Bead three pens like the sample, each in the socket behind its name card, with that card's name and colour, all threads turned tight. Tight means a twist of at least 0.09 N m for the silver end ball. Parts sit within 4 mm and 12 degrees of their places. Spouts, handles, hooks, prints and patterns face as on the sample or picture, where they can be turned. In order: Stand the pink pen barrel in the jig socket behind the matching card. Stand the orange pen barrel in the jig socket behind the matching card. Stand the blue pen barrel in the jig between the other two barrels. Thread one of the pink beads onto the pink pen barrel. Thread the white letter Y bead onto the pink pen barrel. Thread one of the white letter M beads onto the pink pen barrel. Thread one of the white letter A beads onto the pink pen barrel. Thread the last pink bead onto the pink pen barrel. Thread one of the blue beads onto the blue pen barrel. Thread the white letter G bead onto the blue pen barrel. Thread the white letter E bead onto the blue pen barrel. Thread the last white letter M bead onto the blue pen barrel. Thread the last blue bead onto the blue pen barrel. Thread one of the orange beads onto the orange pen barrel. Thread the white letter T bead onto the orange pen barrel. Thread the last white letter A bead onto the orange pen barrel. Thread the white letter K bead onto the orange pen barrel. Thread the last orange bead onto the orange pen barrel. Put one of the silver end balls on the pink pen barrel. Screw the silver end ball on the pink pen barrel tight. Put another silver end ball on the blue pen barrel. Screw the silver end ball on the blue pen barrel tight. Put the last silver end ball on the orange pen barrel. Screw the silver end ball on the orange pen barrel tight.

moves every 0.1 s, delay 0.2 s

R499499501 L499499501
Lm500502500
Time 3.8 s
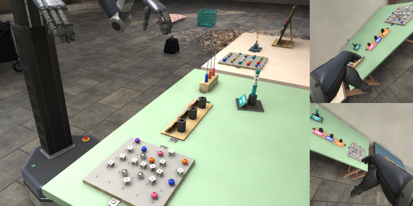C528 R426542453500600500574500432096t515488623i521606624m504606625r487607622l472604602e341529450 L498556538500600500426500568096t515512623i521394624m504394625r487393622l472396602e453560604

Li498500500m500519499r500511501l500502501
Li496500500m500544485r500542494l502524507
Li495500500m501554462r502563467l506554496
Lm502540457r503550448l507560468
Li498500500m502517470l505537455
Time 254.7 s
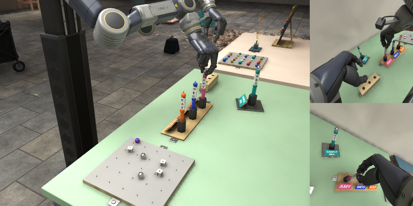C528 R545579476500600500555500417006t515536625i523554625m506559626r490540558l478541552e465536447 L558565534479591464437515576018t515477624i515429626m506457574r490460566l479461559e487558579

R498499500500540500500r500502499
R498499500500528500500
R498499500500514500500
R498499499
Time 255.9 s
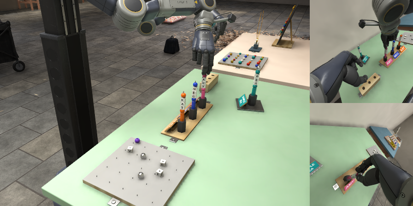C528 R545579476500600500499500400008t515534625i524555625m506560626r490543556l478542551e477527466 L558565534479591464436515576018t515477624i515429626m506457574r490460566l479461559e487558579

R497499500500454500500i500507500m500503499r500498504l500499504e475515460
R498500500500453500500t500498499r500499503l501498506
R498500500500452500500i500502500r500499506
R498499500500452500500i500501500l500500502e473506464
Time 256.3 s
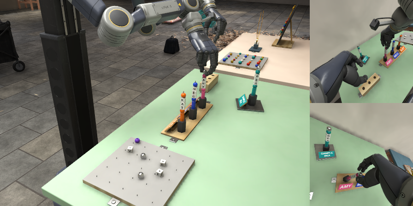C528 R544579476500600500566500425020t515529624i523563625m506565625r490541559l478540554e465536447 L558564534479591464437515576018t515477624i515429626m506457574r490460566l479461559e487558579

R498499500500453500500r500500504l500500502
R499499499501453500500r500500502e480495470
R499499499501452500500r500500502l500500502
R499499498500453500500
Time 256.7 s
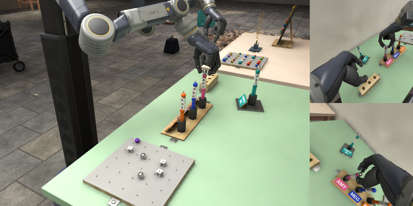C528 R544579476499600499598500478020t515529624i523564625m506565625r490541564l478540557e457538436 L558565534479591464436515576018t515477624i515429626m506457574r490460566l479461559e487558580

R499499498500456500500r500500501
R500499498501458500500
R500499499501458500500l501499501
R500498500501457500500
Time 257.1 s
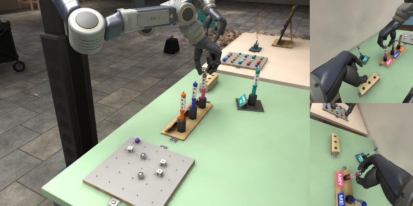C528 R544579476500600499589501545020t515529624i523564625m506565625r490541565l478540559e453533426 L558565534479591464437515576018t515477624i515429626m506457574r490460566l479461559e487558579

R499498500500455500500
R499499500500454500500
R499499501501457500500
R499498501501464499500
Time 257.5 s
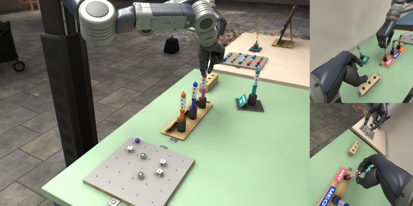C528 R544579475499600499536501593020t515529624i523564625m506565625r490541566l479539560e464525430 L558565533479591464437515576018t515477624i515429626m506457574r490460566l479461559e487558579

R499498500500475499500
R498499500500489500500
hold
R498500499500500500500
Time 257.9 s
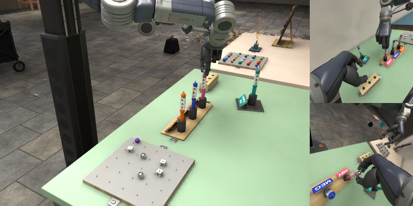C528 R544579476500600500500500600020t515529624i523564625m506565625r490541566l479539560e473520438 L559565534479591464437515576018t515477624i515429626m506457574r490460566l479461559e487558579

hold
hold
R498499499500501500500t500503500i500496500m500495500
R498499499499502500500
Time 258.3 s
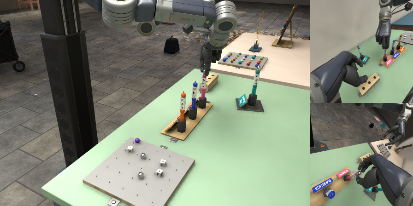C528 R544579476500600500499500600020t515529624i523564625m506565625r490541566l479539560e473519439 L558565533479591464437515576018t515477624i515429626m506457574r490460566l479461559e487558579

R498500499499503500500i500496500m500495500
R498500500500505499500t500503501i500496500m500495500e497500494
R498500500500515499500i500496500m500495500
R498499499500527500500t500504500i500495500m500495500
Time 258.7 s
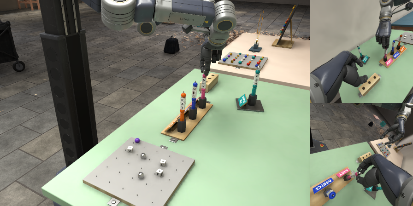C528 R544579475500600499503501600013t515532624i524560625m506559625r490541566l479539560e473520438 L558565534479591464437515576018t515477624i515429626m506457574r490460566l479461559e487558579

R498500499500537500500t500500499i500500499m500495500
R498500500500543500500i500501500m500497500
R497500501500545500500t501506499i499497500m500499499l500500499e471521487
R498499501501544499500t502512498i499495499m500498498r500500497l500500498e474528501
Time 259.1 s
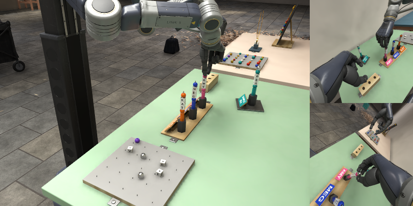C528 R544579475500600499545501589008t514533624i524557625m506554626r490541566l479539560e464525430 L558565534479591464437515576018t515477624i515429626m506457574r490460566l479461559e487558579

R499498501501544499500m500497498l501500497
R499499500500545500500i499495498m500495498r500500497
R499499500500545500500i499494498r500500497l501501497
R499500501500548500500
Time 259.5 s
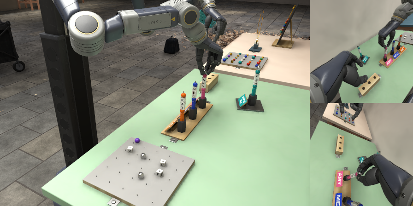C528 R544579476500600500594500535006t514535625i524558626m506555625r490540563l479539557e452537429 L558564534479591464437515576018t515477624i515429626m506457574r490460566l479461559e487558579

R499500500499552500500r500500497l500500498
R499499500499554500500r500500497l500500498
R500500500499554500500
R500500500499554500500r499501497l500501498e534489536
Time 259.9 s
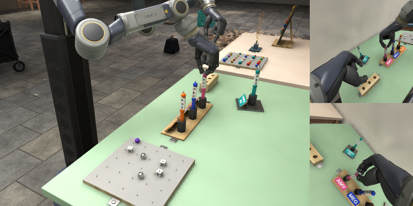C528 R544579476500600501593500462006t514535625i524557626m506555626r491540559l479539554e456542440 L558565534479591464437515576018t515477624i515429626m506457574r490460566l479461559e487558579

R499499500499554501500
R499499500500554501500
R498499500500552501500r500501499l500501499
R498499500499545500500
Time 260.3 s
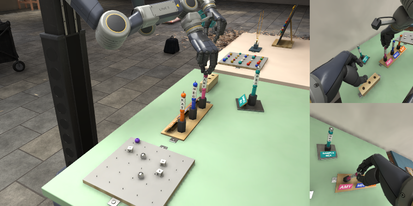C528 R545579476500600500547500412006t514535625i524557626m506555626r490541557l479540552e466538452 L558565534479591464436515576018t515477624i515429626m506457574r490460566l479461559e487558579

R498499501499536500500
R498499500500521500500r500502499
Rt502506498i499496499m500497498r500501500
R498499499r500500501l500500501
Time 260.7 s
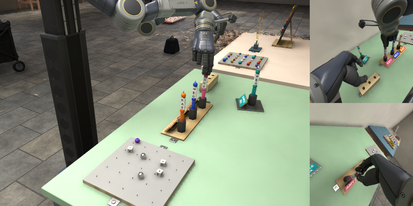C528 R545579476500600499487499401006t514535625i524557626m506555626r490542556l478541551e476529469 L558565534479591464437515576018t515477624i515429626m506457574r490460566l479461559e487558579

hold
Rt501505499i499496499
R499499500500499500500t500502500i500499500m500499500
R499499500500497500500t500499500i500501500m500501500r500500499l500500499
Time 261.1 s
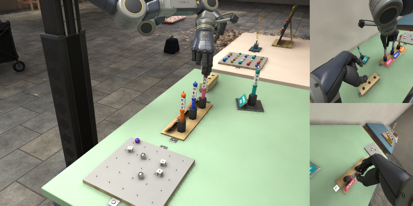C528 R544579476500600500485500401006t515534624i524557626m507555625r490542557l478541552e477527471 L558565533479591464437515576018t515477624i515429626m506457574r490460566l479461559e487558579

R498499499500486500500t500498500i500502500m500502500
R498499499500474500500t500497500i500503500m500503500e487516475
R498499499500461500500t500496500i500504500m500504500
R497500499500452500500t500496500i500506500m500508500r500498502l500500502
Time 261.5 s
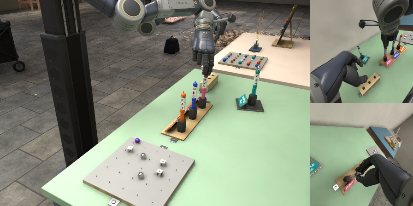C528 R545579476500600500500500400010t515532625i524559626m507556625r490542556l478541551e476529468 L559565534479591464436515576018t515477624i515429626m506457574r490460566l479461559e487558579

R497500500500448500500t500498500r500499506l500499503e470520458
R498499501500447500500i500502499r500499506l501497504
R498499500500447500500l501498505
R498500500500447500500r500500502l501500503e471506465
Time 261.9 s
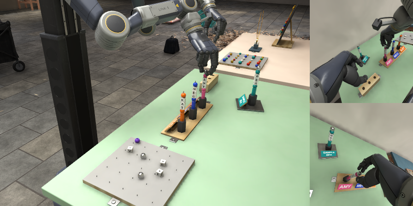C528 R544579476500600499573500431021t514529625i524565626m507564625r490541561l478540554e462540448 L558564533479591464437515576018t515477624i515429626m506457574r490460566l479461559e487558579

R498499500500447500500r500500502l500501503
R499499499501447500500r500500502l500500502
R499499498501450500500r500500502
R500499498500453500500r500500502
